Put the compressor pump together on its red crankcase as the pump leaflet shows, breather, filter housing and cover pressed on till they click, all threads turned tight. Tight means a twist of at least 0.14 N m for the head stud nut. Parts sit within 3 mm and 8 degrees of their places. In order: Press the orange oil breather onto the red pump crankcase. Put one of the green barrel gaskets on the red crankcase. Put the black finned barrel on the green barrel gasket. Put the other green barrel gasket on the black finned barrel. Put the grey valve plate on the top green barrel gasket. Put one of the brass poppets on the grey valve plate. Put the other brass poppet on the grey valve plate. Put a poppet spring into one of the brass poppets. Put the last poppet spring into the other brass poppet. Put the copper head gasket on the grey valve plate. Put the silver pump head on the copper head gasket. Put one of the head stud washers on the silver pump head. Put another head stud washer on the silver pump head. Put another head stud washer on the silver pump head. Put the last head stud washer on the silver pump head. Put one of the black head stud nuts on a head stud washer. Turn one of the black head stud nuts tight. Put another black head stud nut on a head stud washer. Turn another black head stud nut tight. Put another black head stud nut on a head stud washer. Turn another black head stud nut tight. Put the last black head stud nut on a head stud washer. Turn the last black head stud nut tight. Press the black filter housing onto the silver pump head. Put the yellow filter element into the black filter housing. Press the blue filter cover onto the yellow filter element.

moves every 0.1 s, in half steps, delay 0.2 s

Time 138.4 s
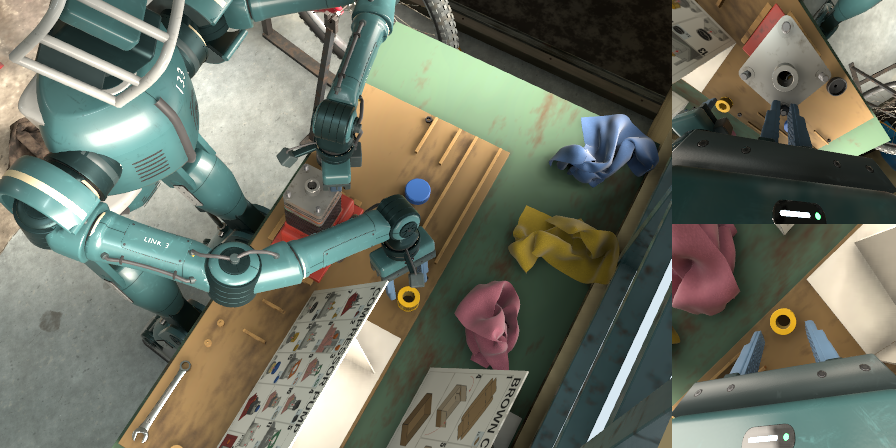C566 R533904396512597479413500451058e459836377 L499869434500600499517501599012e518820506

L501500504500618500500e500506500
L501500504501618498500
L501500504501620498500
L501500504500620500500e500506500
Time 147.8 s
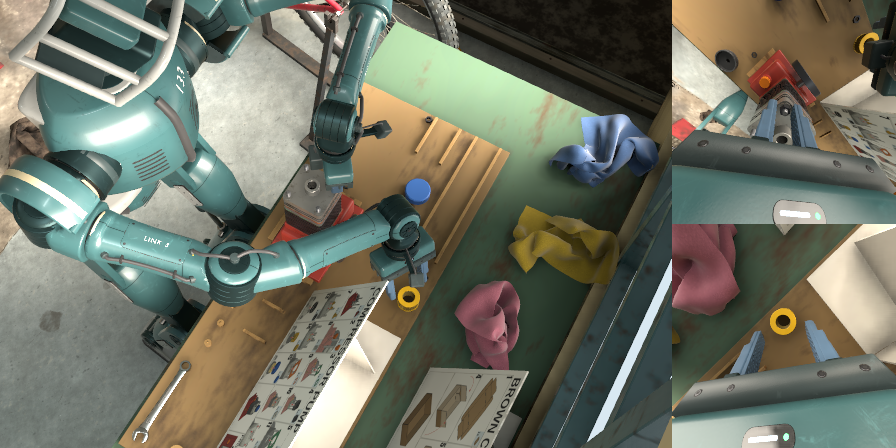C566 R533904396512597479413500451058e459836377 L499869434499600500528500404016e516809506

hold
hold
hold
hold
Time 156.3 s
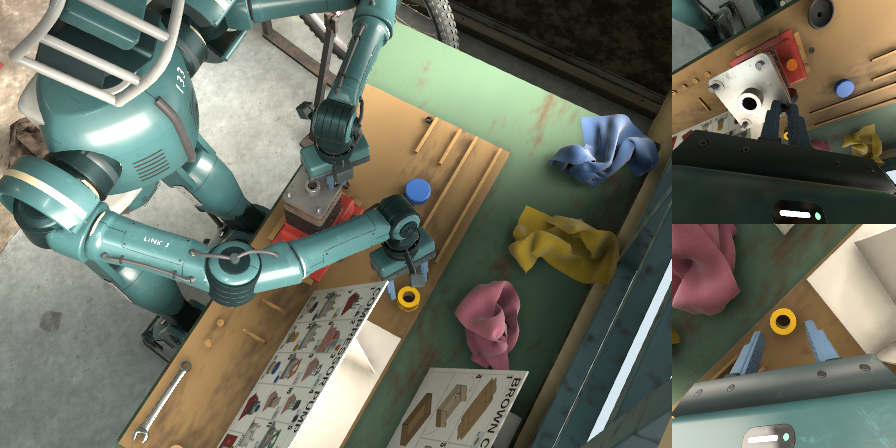C566 R533904396512597479413500451058e459836377 L499869434500600500593500536012e519823506

L501498502500502500500
L501498502500510500500e499490504
L501498502500534500500
L499498502500548500500
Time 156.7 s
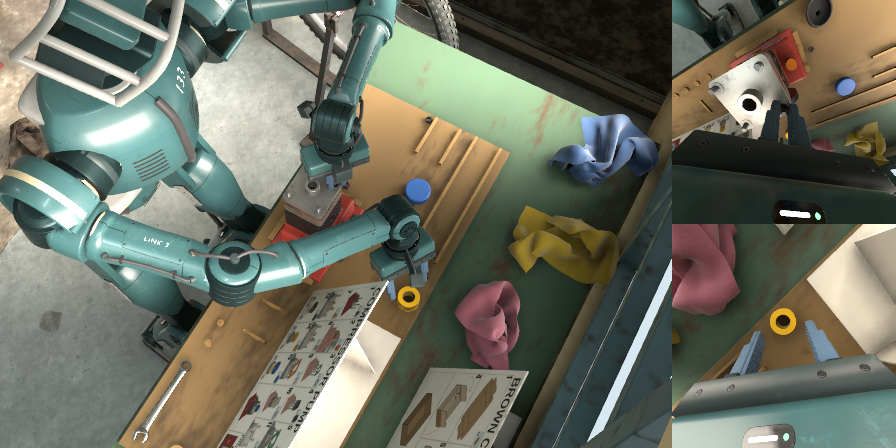C566 R533904396512597479413500451058e459836377 L499869434500600500594500534012e518822506

L500498500500536500500
hold
hold
hold
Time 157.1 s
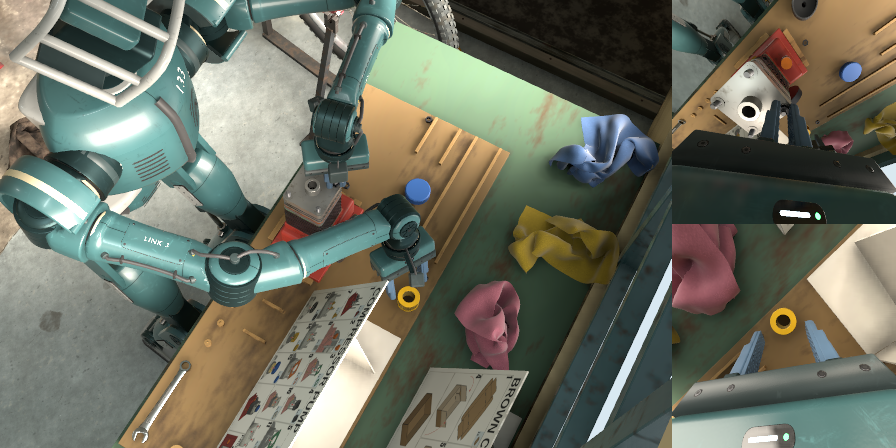C566 R533904396512597479413500451058e459836377 L499869434500600500599500512013e518822506

L500498500500530500500
L500498500500552500500
L500498500500544500500
hold
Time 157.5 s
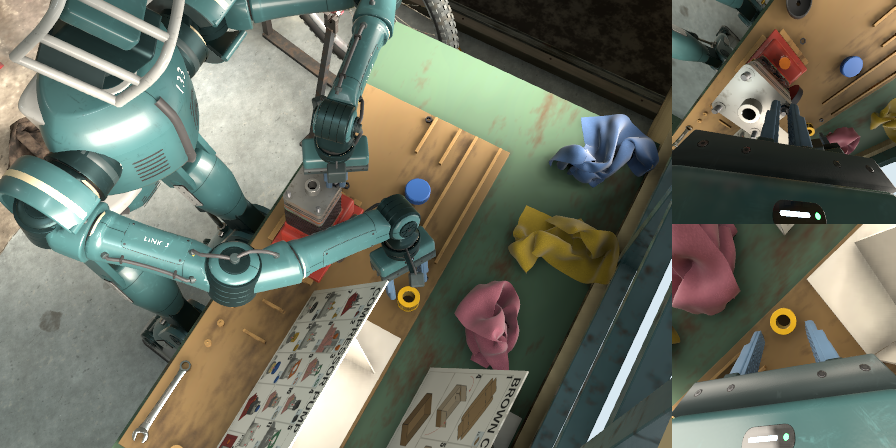C566 R533904396512597479413500451058e459836377 L499869434500600500600500495013e518823506

hold
hold
hold
hold
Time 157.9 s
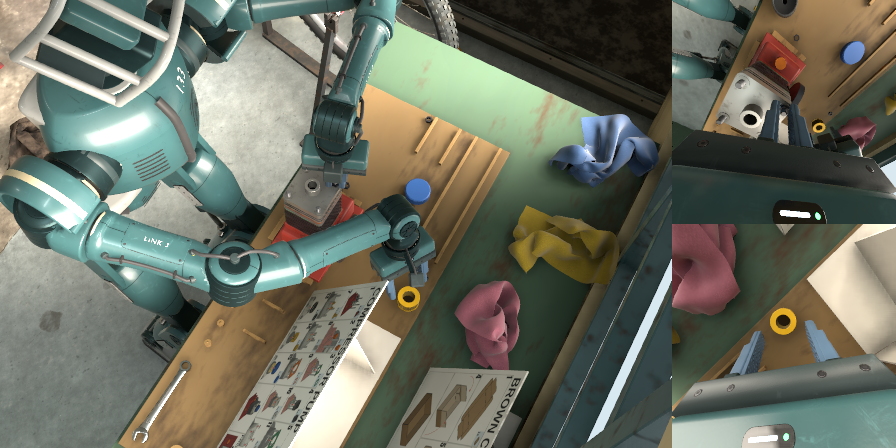C566 R533904396512597479413500451058e459836377 L499869434500600500599500487013e519823506

hold
hold
hold
hold
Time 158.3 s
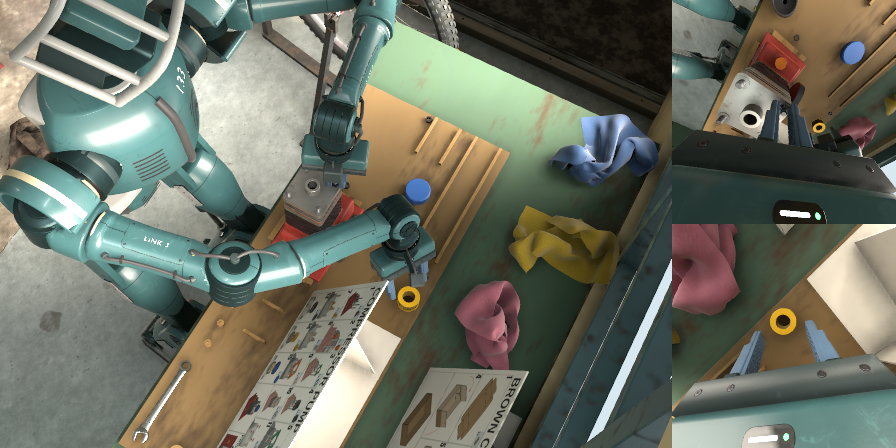C566 R533904396512597479413500451058e459836377 L499869434500600500599500487013e519823506

hold
hold
hold
hold
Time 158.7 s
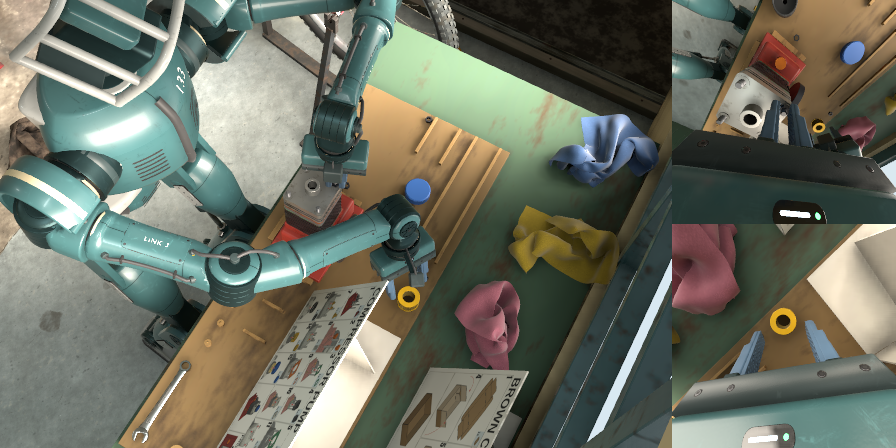C566 R533904396512597479413500451058e459836377 L499869434500600500599500487013e519823506

hold
hold
hold
hold
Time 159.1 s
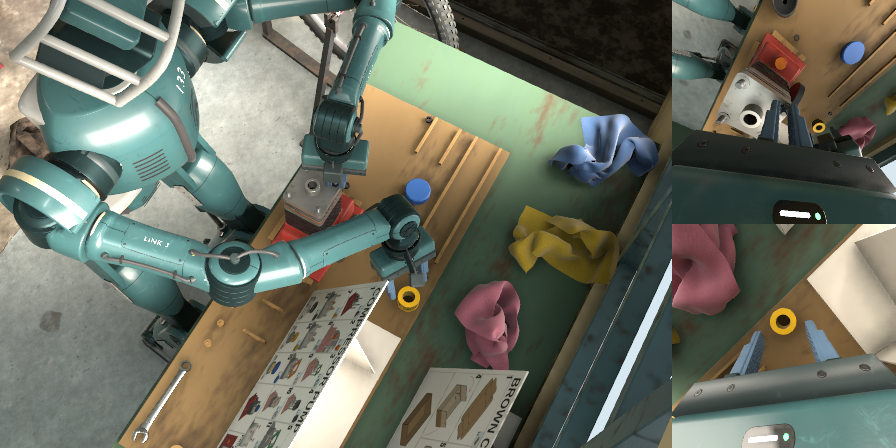C566 R533904396512597479413500451058e459836377 L499869434500600500599500487013e519823506

hold
hold
hold
hold
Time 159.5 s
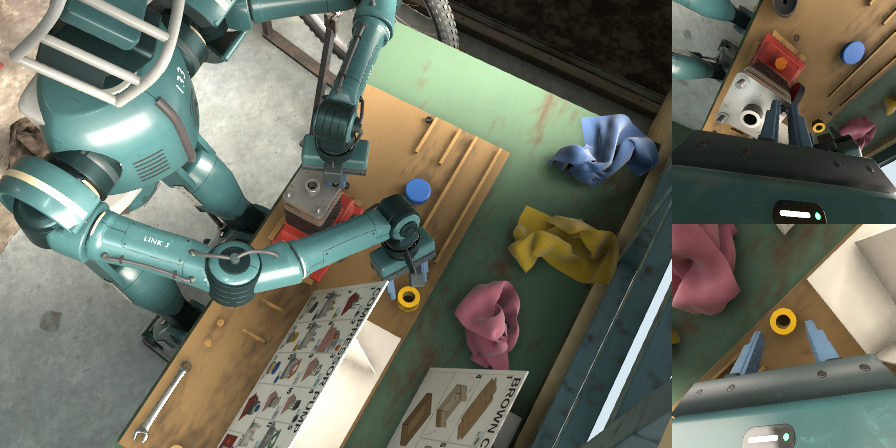C566 R533904396512597479413500451058e459836377 L499869434500600500599500487013e519823506

hold
hold
hold
hold
